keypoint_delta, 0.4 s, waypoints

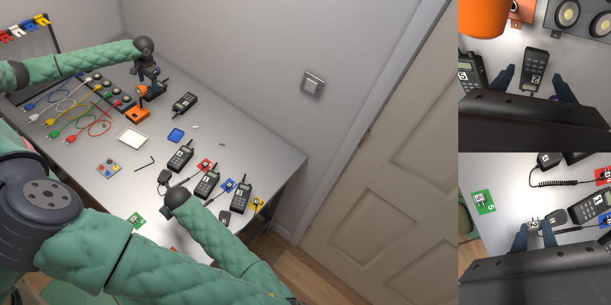R -98 1167 609, -13 91 38, 68 -20 71, 27. L -273 1174 1236, 0 100 0, -75 0 66, 78. Base. Camera 1256, 7 80 59, 100 -9 0

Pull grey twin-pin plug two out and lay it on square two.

R549530356447470516432485502 L500500500 B500500500
